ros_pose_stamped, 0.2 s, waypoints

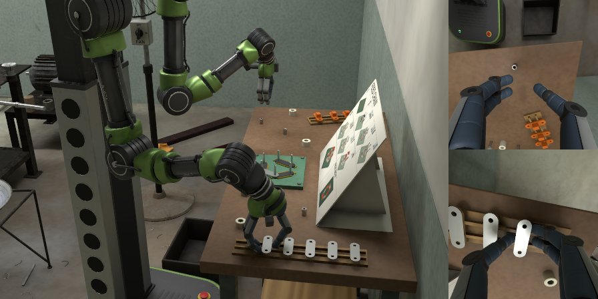R 518 -293 25, 0 0 -100, -90 -44 0, 26, tips 0 -22 145, 12 21 146, -12 21 146. L 292 470 96, 0 0 -100, 1 100 0, 33, tips 0 26 145, 12 -25 147, -12 -25 147. Base. Camera 825 -1350 820, -32 84 -44, 94 35 -3
right_pose: {position: {x: 0.5179, y: -0.2932, z: 0.0247}, orientation: {x: 0.848, y: -0.530, z: 0.000, w: 0.000}}
right_gripper: {position: 0.0258}
right_thumb: {thumb_x: 0.0000, thumb_y: -0.0219, thumb_z: 0.1453}
right_index: {index_x: 0.0115, index_y: 0.0211, index_z: 0.1463}
right_middle: {middle_x: -0.0115, middle_y: 0.0208, middle_z: 0.1463}
left_pose: {position: {x: 0.2918, y: 0.4704, z: 0.0965}, orientation: {x: 0.003, y: 1.000, z: -0.001, w: 0.000}}
left_gripper: {position: 0.0334}
left_thumb: {thumb_x: 0.0000, thumb_y: 0.0256, thumb_z: 0.1455}
left_index: {index_x: 0.0115, index_y: -0.0249, index_z: 0.1468}
left_middle: {middle_x: -0.0115, middle_y: -0.0248, middle_z: 0.1466}
base: {forward: 0.0000, left: 0.0000, turn_left: 0.000}

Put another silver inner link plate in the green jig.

right_pose: {position: {x: 0.5174, y: -0.2933, z: 0.0241}, orientation: {x: 0.846, y: -0.533, z: -0.001, w: 0.000}}
right_gripper: {position: 0.0178}
right_thumb: {thumb_x: 0.0000, thumb_y: -0.0169, thumb_z: 0.1453}
right_index: {index_x: 0.0115, index_y: 0.0171, index_z: 0.1463}
right_middle: {middle_x: -0.0115, middle_y: 0.0169, middle_z: 0.1463}
left_pose: {position: {x: 0.2919, y: 0.4704, z: 0.0964}, orientation: {x: 0.003, y: 1.000, z: -0.002, w: 0.000}}
left_gripper: {position: 0.0333}
left_thumb: {thumb_x: 0.0000, thumb_y: 0.0255, thumb_z: 0.1456}
left_index: {index_x: 0.0115, index_y: -0.0240, index_z: 0.1465}
left_middle: {middle_x: -0.0115, middle_y: -0.0247, middle_z: 0.1467}
